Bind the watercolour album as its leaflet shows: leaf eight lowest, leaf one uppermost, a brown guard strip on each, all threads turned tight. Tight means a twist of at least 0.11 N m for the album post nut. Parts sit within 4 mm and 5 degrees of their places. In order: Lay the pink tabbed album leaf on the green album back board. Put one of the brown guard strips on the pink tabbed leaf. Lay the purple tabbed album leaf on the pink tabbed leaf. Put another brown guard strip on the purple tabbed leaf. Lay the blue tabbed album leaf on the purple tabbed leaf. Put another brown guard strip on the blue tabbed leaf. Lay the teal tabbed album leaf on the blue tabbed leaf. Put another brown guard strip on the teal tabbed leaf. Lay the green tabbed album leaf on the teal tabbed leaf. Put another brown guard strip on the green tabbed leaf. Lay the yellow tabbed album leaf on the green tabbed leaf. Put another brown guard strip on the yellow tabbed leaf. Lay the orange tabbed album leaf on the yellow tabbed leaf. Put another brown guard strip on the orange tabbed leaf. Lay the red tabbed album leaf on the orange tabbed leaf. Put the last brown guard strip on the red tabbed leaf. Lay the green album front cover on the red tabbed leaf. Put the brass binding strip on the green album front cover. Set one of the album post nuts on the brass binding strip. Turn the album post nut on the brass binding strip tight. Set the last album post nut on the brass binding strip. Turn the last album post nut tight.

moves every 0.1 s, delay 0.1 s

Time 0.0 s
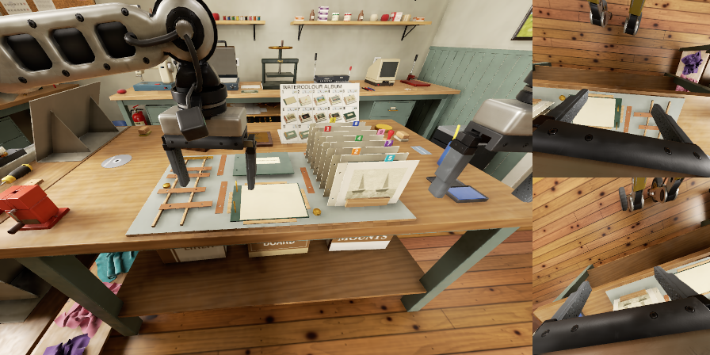C535 R579546303500600500400500508110e616492242 L478552318500600500400500507110e410508297 E504536

hold
B500500496
B500500485
B500500470
R501500499 L501500500 B500500456
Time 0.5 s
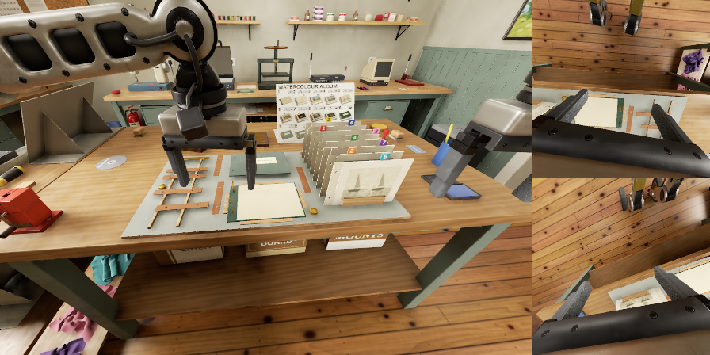C535 R579546303500600500400500508110e616492244 L478552318500600500400500507110e409508295 E504536

B500500445
L501500500 B500500437
R501500500 B500500432
B500500430
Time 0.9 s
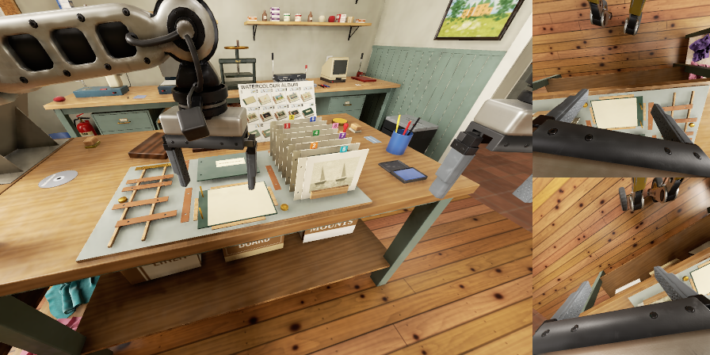C535 R579546303500600500400500508110e616493245 L478552318500600500400500507110e408507294 E504536

B500500431
B500500435
B500500443
B500500454
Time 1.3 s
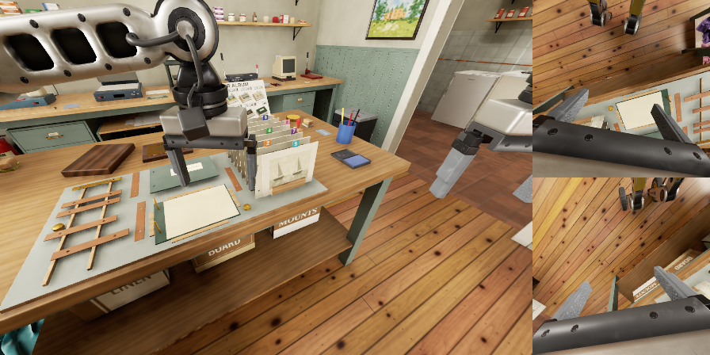C535 R579546303500600500400500508110e616493244 L478552318500600500400500507110e409507295 E504536

R499500500 B500500466
B500500480
L499500500 B502500494
R499500501 B510500501
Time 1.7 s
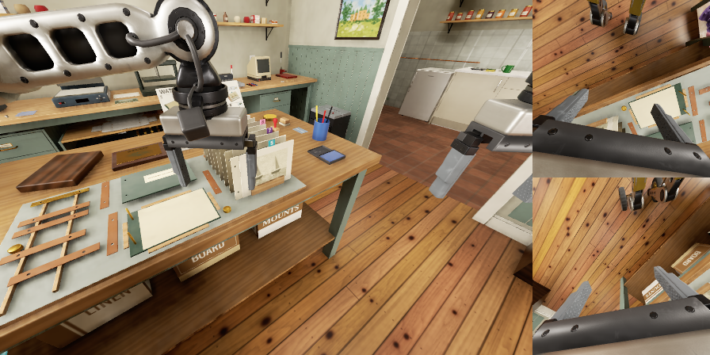C535 R579546303500600500400500508110e617493242 L478552318500600500400500507110e410508297 E504536

B522500501
L500501502 B535500500
B546500500
B554500500
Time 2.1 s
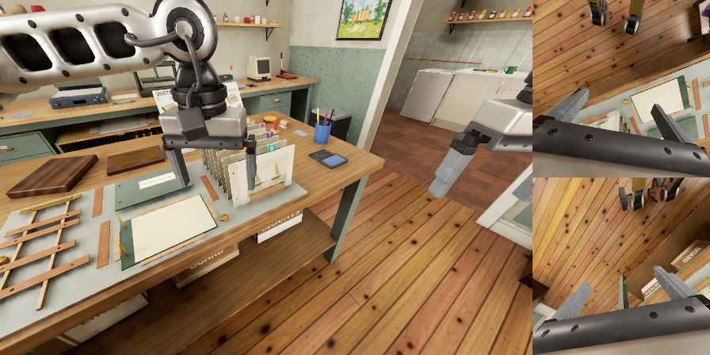C535 R579546304500600500400500508110e616492242 L478552318500600501400500507110e410508297 E504536

B559500499
B561500499
B561500500
B558500500
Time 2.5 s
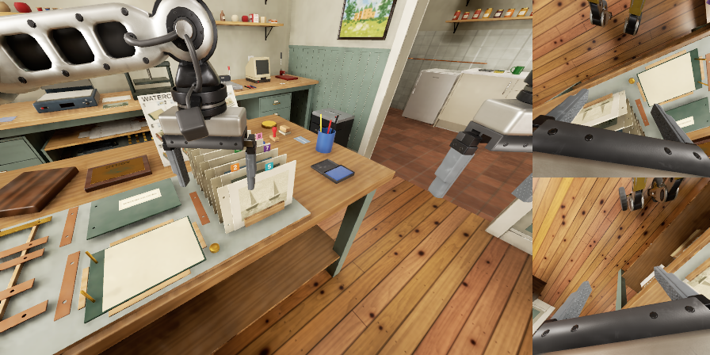C535 R579546303500600500400500508110e616492238 L478552317500600500400500507110e410508293 E504536

B551500500
B542500500
B531500500
B519500500
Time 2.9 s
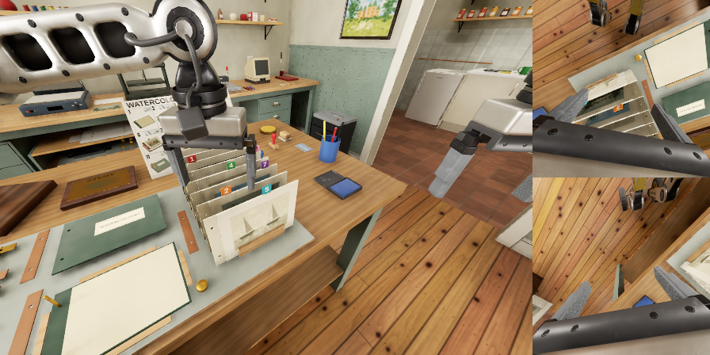C535 R579546303500600500400500508110e616492241 L478552317500600500400500507110e410507296 E504536

hold
B500500505
B499500513
B500500522
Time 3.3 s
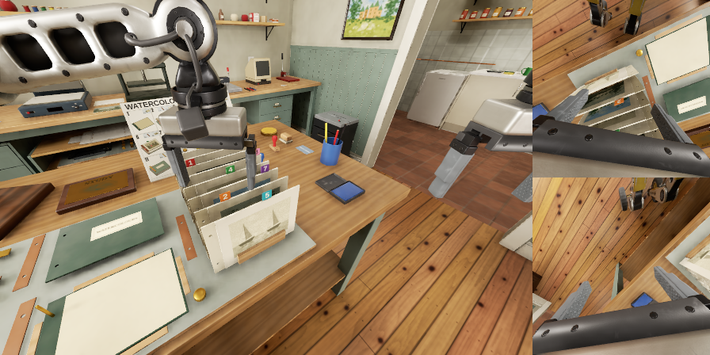C535 R579546304500600500400500508110e616492242 L478552318500600500400500507110e410508297 E504536

B500500531
R499500500 L499500500 B500500539
B501500546
R499500501 B501500553
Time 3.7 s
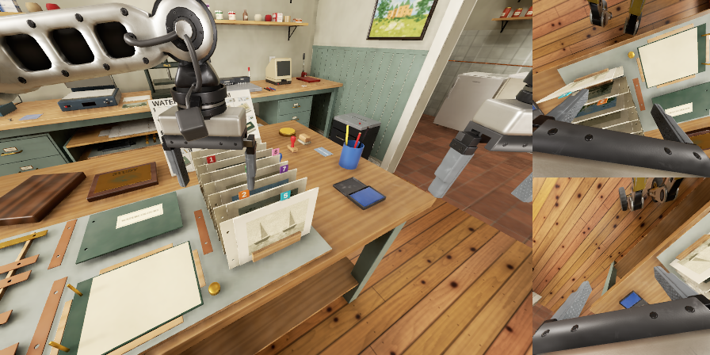C535 R579546304500600500400500508110e617492240 L478552318500600500400500507110e411508298 E504536

B500500559
B500500565
L499500499 B500500570
B500500574
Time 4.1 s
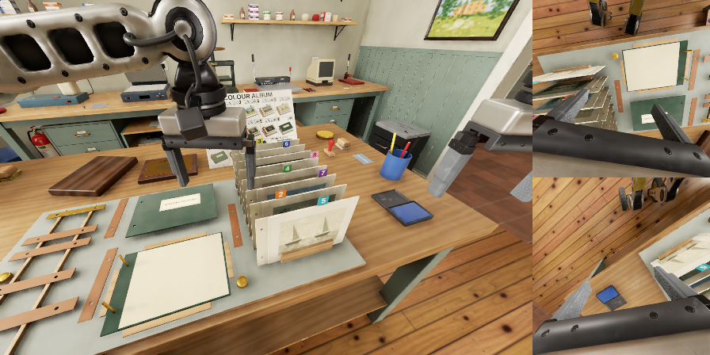C535 R579546304500600500400500508110e617492239 L478552317500600500400500507110e412508299 E504536

B500500576
R499500500 B500500578
B500500580
B500500580
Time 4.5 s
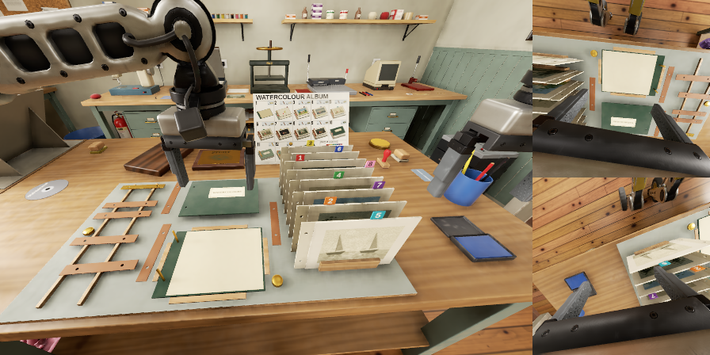C535 R578546304500600500400500508110e617492239 L478552317500600500400500507110e412508299 E504536

B500500579
B500500578
B500500575
B500500571
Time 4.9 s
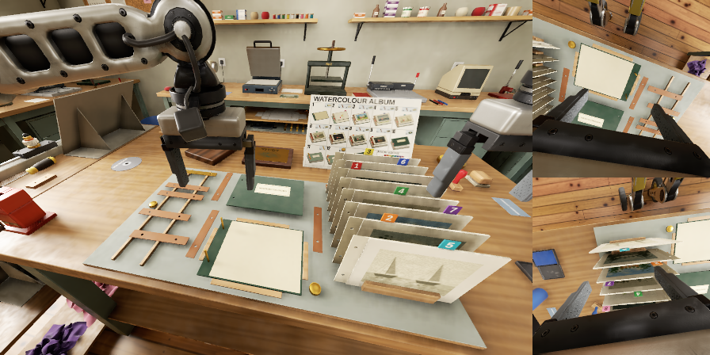C535 R578546304500600500400500508110e617492239 L478552317500600500400500507110e412508299 E504536

B500500567
B500500562
B500500556
R501500499 B500500549
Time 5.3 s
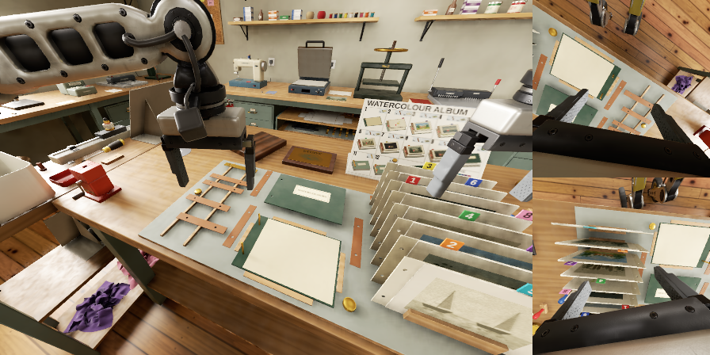C535 R578546304500600500400500508110e616492242 L478552317500600500400500507110e410508296 E504536

B500500542
B500500534
L501500500 B500500526
B500500517
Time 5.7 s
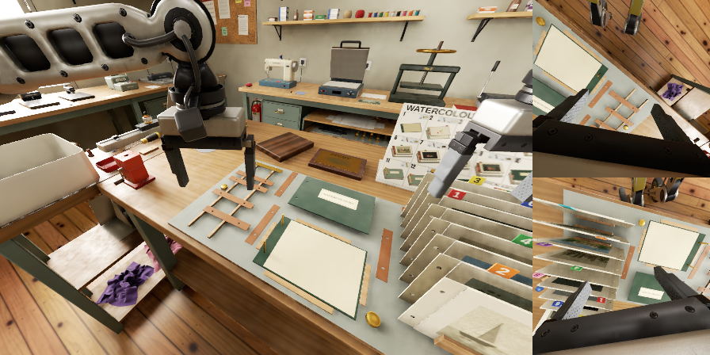C535 R579546304500600500400500508110e616492242 L478552317500600500400500507110e410508296 E504536

R501500499 L501500500 B500500508
hold
R501500500
hold
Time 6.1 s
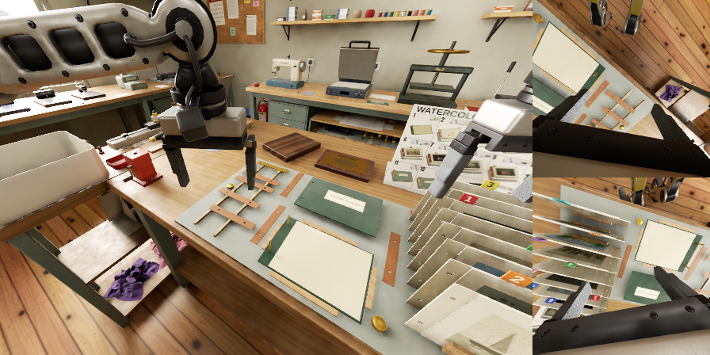C535 R579546303500600500400500508110e616492242 L478552317500600500400500507110e410508297 E504536

hold
hold
E490507
E465523
E435542
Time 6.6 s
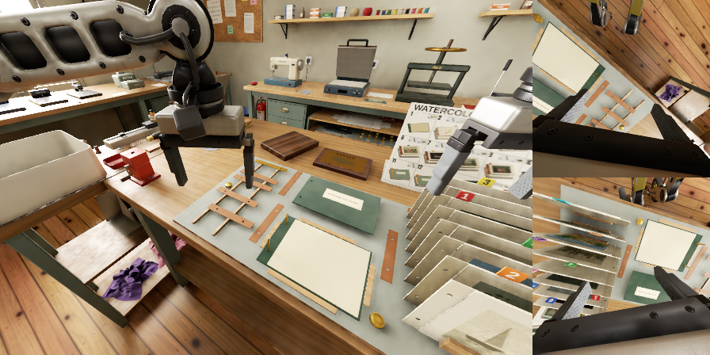C537 R575545307500600500400500503110e616492248 L474551317500600500400500503110e407507293 E502538

E416554
E418553
E442537
hold
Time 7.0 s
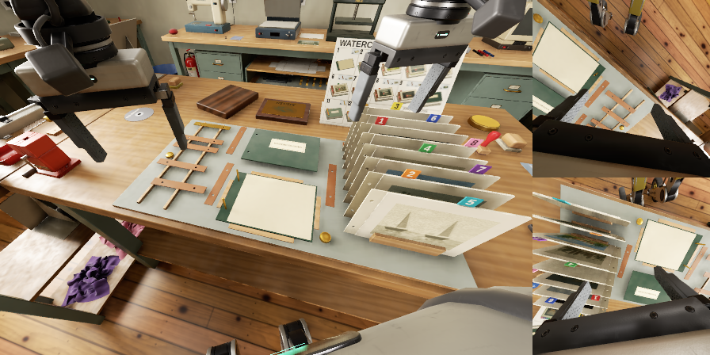C549 R545541331500600500405500470110e603487287 L447547306500600500405500470110e391503261 E482550

hold
hold
hold
hold
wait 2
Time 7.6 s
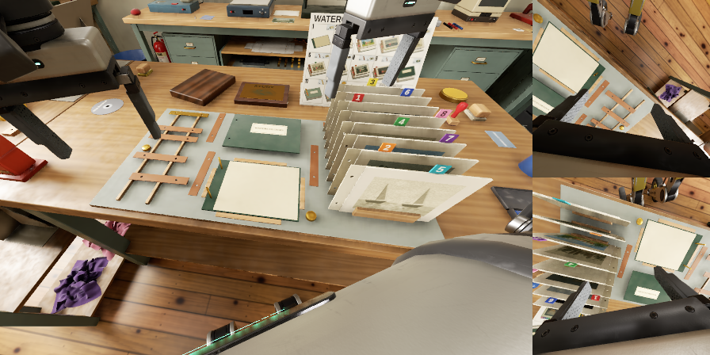C551 R541541333500600500406500466110e601487292 L443546304500600500406500466110e390502257 E480552

R501500500
R502499501500502500500
R505497502501506501500
R508495503501509502500e506500493
R512494504501512503500e507500490
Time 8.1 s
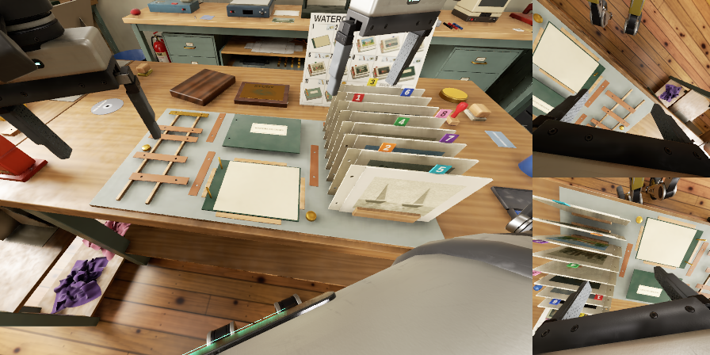C551 R543540334499600501403499474110e602487290 L443547304500600500406500466110e390502257 E480552

R514492506501515503500e509501488
R517491506501517504500e510503487
R519491506501519505500e512505486
R521491505500522506500e513507485
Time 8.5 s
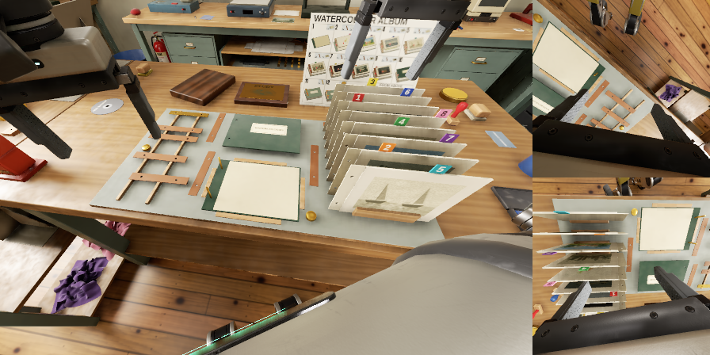C551 R552535336491600504400491504110e607489285 L443546304500600500406500466110e390502257 E480552

R522491505500524508500e514508484
R523492505500525509500e514510483
R523493505498525510500e514512484
R523494504497526511500e513515486
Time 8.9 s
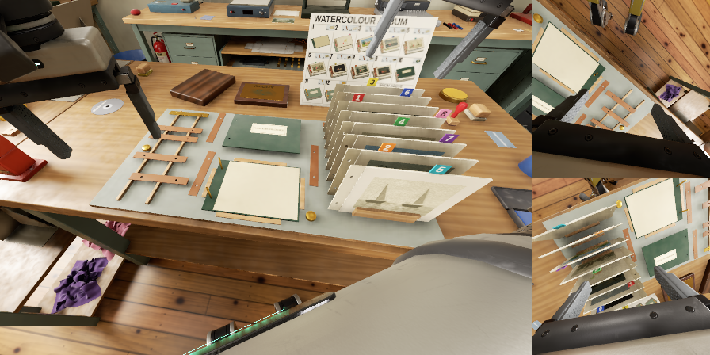C551 R562532339479597508412477541110e613494277 L443546304500600500406500466110e390502257 E480552

R522496504496526511500e513517487
R520498504495526512500e512518489
R517499504494525513500e511519490
R515500504493524514500e510521492
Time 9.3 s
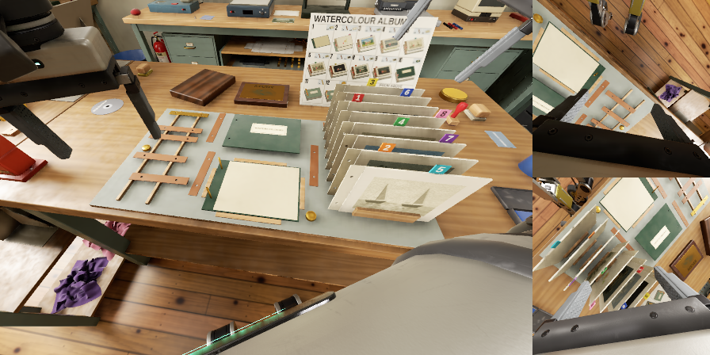C551 R571531340463592511441467574110e619502272 L443547304500600500406500466110e390502257 E480552

R512501504492522514500e508521495
R509503505491521513500e506521499
R506503505491519513500e505521500
R503503506491517512500e504519501
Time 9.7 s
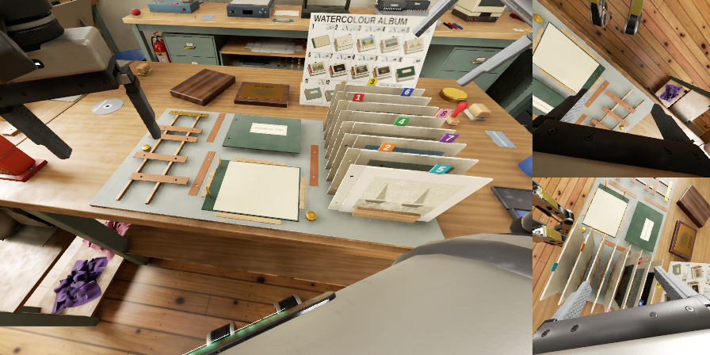C551 R574532342450586513470469590110e622511271 L443546304500600500406500466110e390502257 E480552

R501503506490515512500e502518506
R499503507490514511500e501516507
R497502507490512509500e500514507
R495501506490510508500e499512508
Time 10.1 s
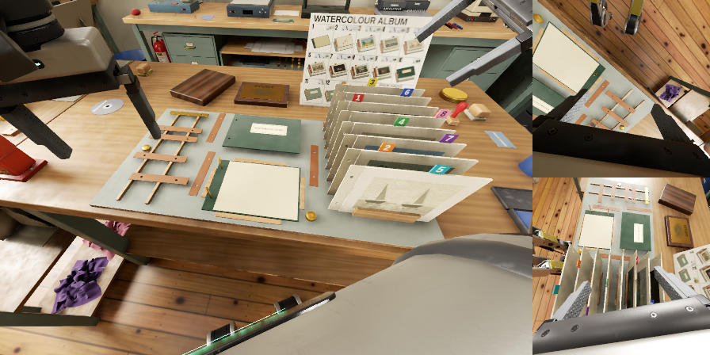C551 R573533345438577512497482598110e622519274 L443547304500600500406500466110e390502257 E480552

R495500505491509508500e499510509
R495500505492508507500e499509507
R495499505493506505500
R495499505494505504500
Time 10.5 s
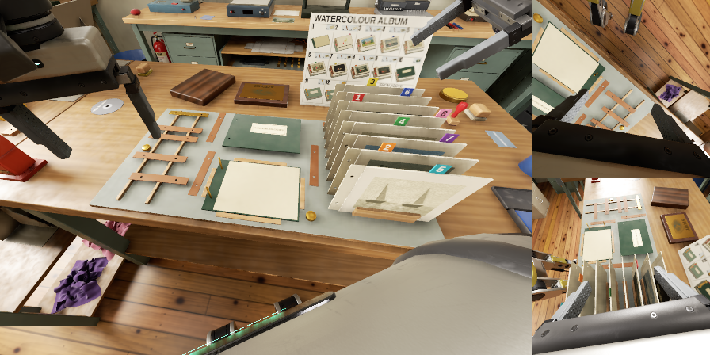C551 R571533347432573511508493599110e622522277 L443546304500600500406500466110e390502257 E480552

R495499504495504503500
R497500502497503502500
R498500501498502502500
R499500501
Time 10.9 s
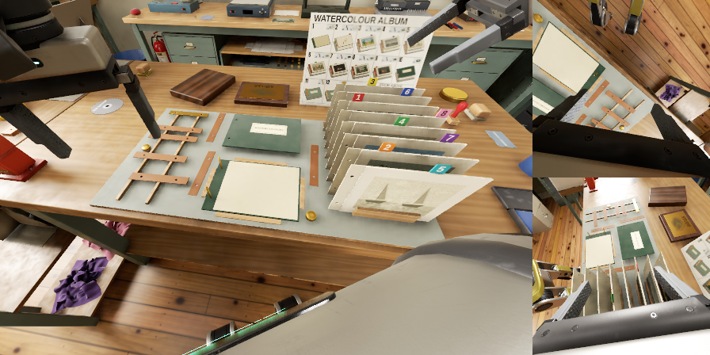C551 R570532349430571510514500599110e621523278 L443546304500600500406500466110e390502257 E480552

hold
hold
R503504499500500500460 L505501498497499497460
R505509499500500500460 L510503495494498493460
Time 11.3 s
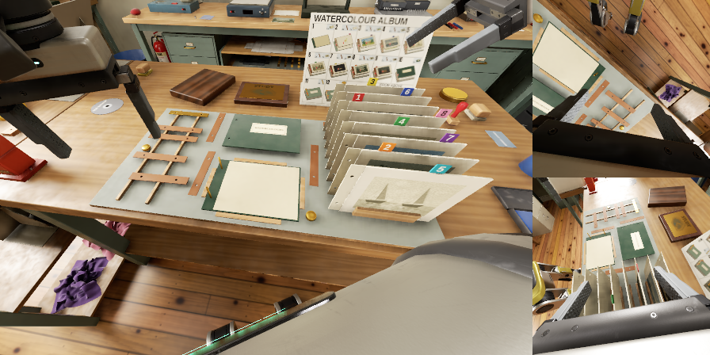C551 R571534349430570510514500599074e621523278 L445547303503600497406502465080e390502257 E480552

R507513499500500500460 L514504493492497490460
R508516499500500500460 L516504492490496488460
R510517499 L519504492488496487500
R511518499 L520505491488496486500
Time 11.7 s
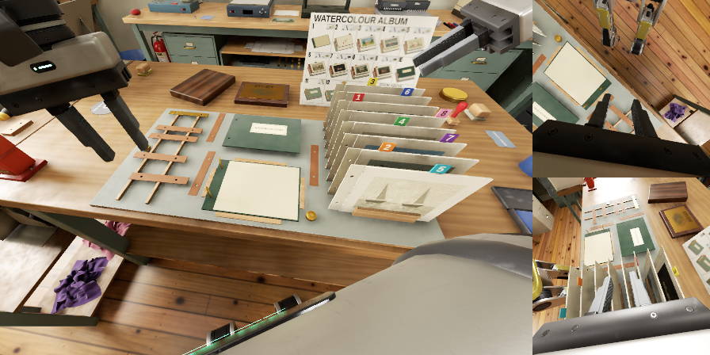C551 R574540348430570510514500599030e622521274 L451548300519597484409511459030e390507260 E480552

R510518499 L519504491488496486500
R509517498 L518503491488496486500
R508515498 L519503492488496486500
R508514499 L519503492489496486500
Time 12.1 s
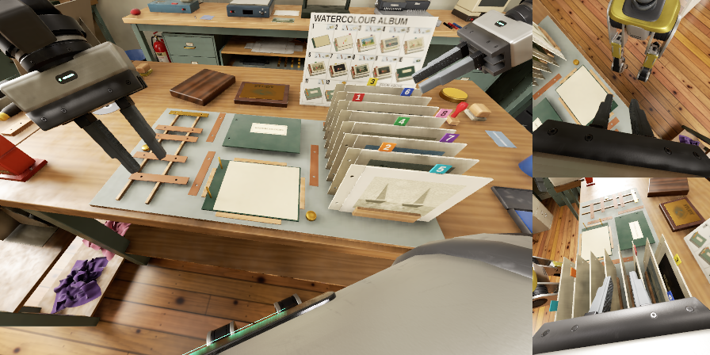C551 R578548347430570510514500599030e623519271 L461550296543584467417523450030e389514261 E480552

R507512500 L518501493489495486500e498514501
R505510499 L517498494489494486500e497513499
R504508499 L516496496489492487500e496513497
R504507499499500499500 L515495498489492487500e497513498
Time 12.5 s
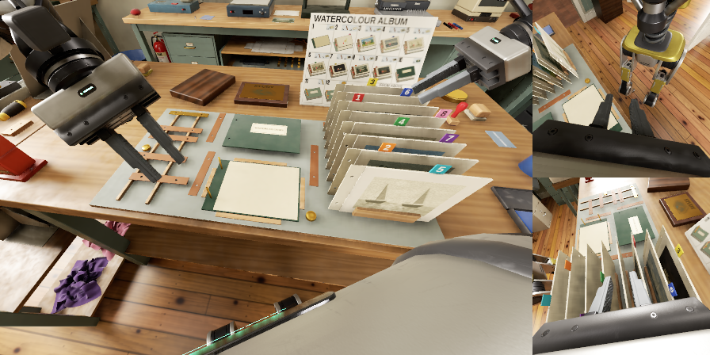C551 R580552347430570510514500599030e623519270 L468549294560569461426529439030e388520261 E480552

L514493499490491487500
L513492499491490487500
R500500500 L512491499490491488500
L512491501490491488500
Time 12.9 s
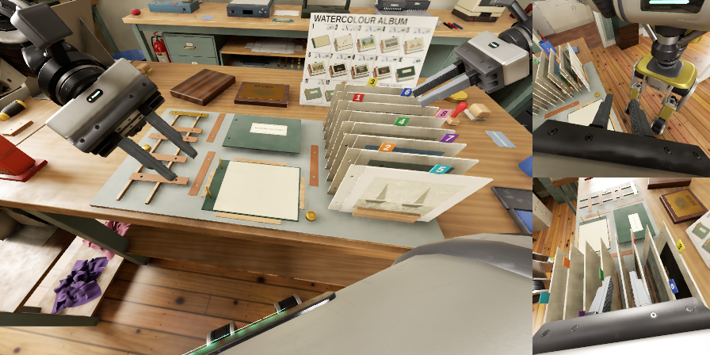C551 R581553347430571509514501599030e623519270 L474546293577550461442531425030e386526259 E480552

L513491501490490487500
L512491501490490487500
L511491502490491488500
L511491503489491488500
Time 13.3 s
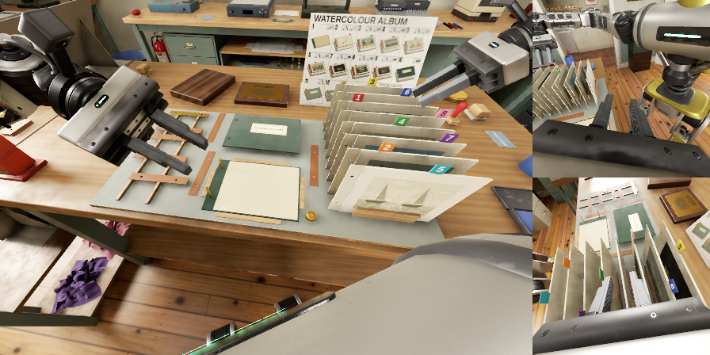C551 R581553347430571509514501599030e623519270 L479542294590528467460528413030e384533256 E480552

L510490505488491488500
L508490507488491489500
L507491508488492490500
L507491509487492490500e500510497
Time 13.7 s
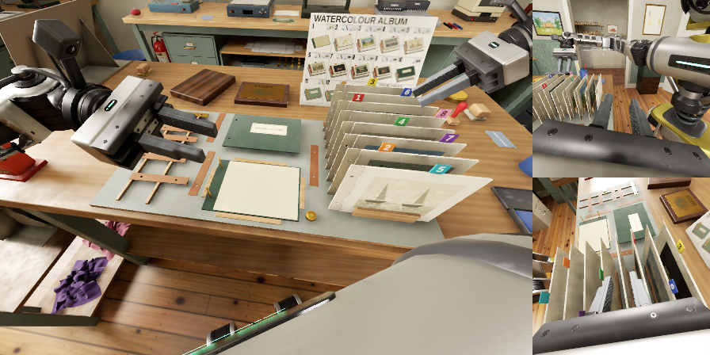C551 R581553347430571509514501599030e623519270 L483538297597507477476516404030e384539254 E480552

L507491510486492489500e501510498
L506491510487493489500
L505491510487493490500
L505492510486492490500
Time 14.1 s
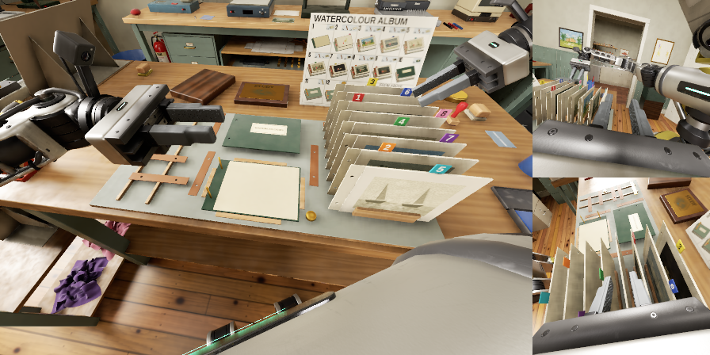C551 R581553347430571509514501599030e623519270 L486534301599487489488499401030e384544253 E480552

L504495510486492490500
L503497510486492491500
L501499511486492492500
L500501510485492492500
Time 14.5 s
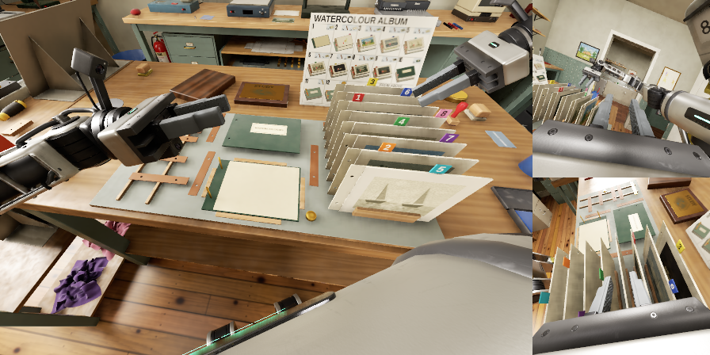C551 R581553347430571509514501599030e623519270 L487532306596473505499478402030e385550250 E480552

L499504510485492493500
L499506509485492493500
L499507510485492493500
L498507510485492494500
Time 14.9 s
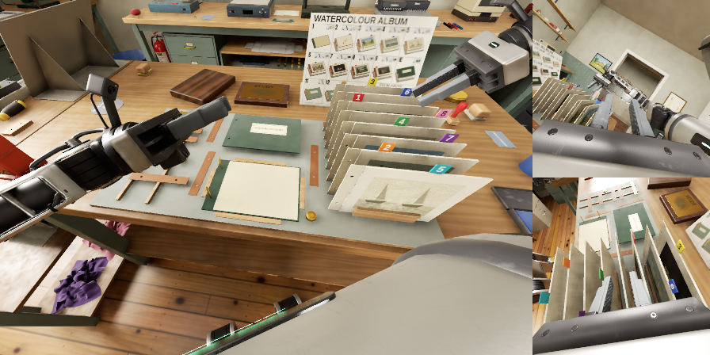C551 R581553347430571509514501599030e623519270 L487535311590466526508453412030e386557246 E480552

L498507508484492494500
L498509508484493493500
L498511506485494493500
L499512504484494492500
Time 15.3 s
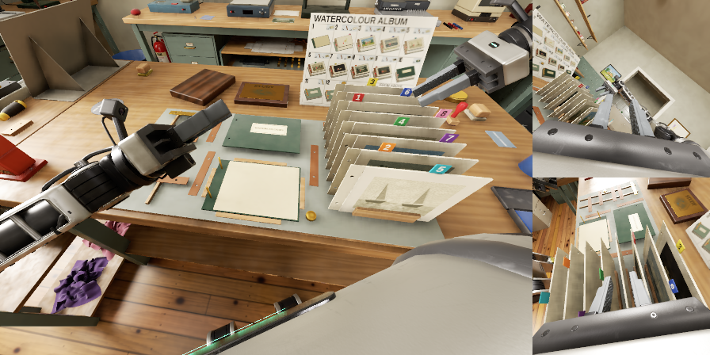C551 R581553347430571509514501599030e623519270 L486538314584465542510434425030e388564241 E480552

L499513503484495492500
L499514501484496492500
L499516500484497491500
L499517498485498491500
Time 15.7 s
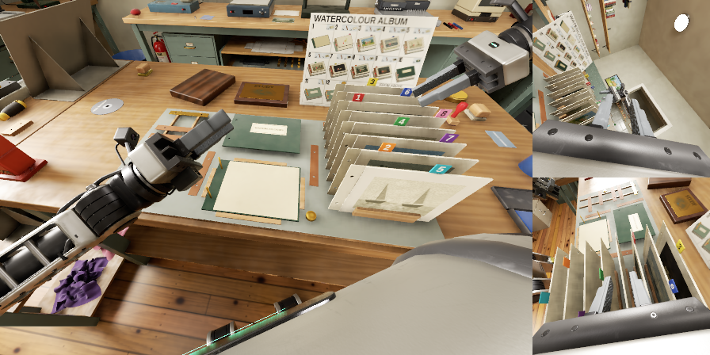C551 R581553347430571509514501599030e623519270 L485546314576468557503415447030e392574234 E480552

L499516498485498491500
L499515499486498492500
L499513499488498493500
L500511499490498494500
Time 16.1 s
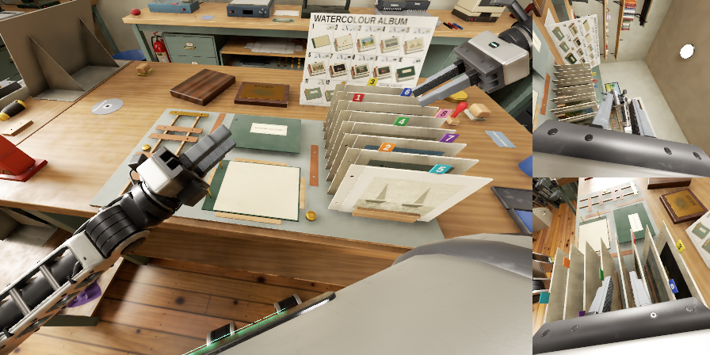C551 R581553347430571509514501599030e623519270 L485552314570471565494406465030e397581227 E480552

L500509499492499496500
L500506499494499497500
L500504500496499498500
L500501500
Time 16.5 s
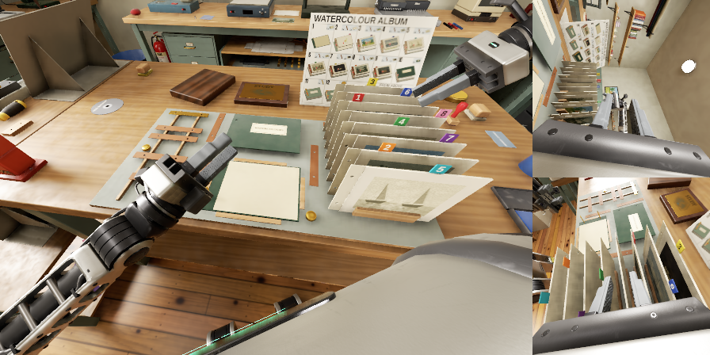C551 R581553347430571509514501599030e623519270 L485554313568474568491404473030e400584224 E480552

hold
hold
R500511499501501500500
R499522498
